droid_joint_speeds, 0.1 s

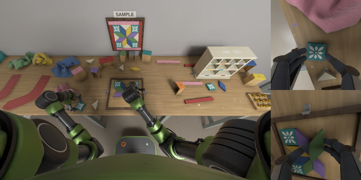R joints -42 1 116 -34 -75 -142, 475 22 44, 22 -1 -98, -98 1 -22, 37, tips 0 -27 145, 12 27 147, -12 27 147. L joints 44 -4 125 36 -99 129, 382 422 45, 0 -1 -100, 94 -34 0, 48, tips 0 33 145, 12 -32 147, -12 -32 146. Torso joints 598. Base. Head 0 60. Camera 99 1 747, 50 0 -87, 0 -100 0

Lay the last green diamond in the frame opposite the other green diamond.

[0.00, 0.00, 0.00, 0.00, 0.00, 0.00, 0.82, 0.000, 0.000, 0.000, 0.000, 0.000, 0.000, 0.000, 0.000, 0.000, -0.01, 0.00, -0.01, 0.00, 0.01, 0.00, 0.62, 0.000, 0.000, 0.000, 0.000, 0.000, 0.000, 0.000, 0.000, 0.000, 0.000, 0.000, 0.000, 0.00, 0.00, 0.00]
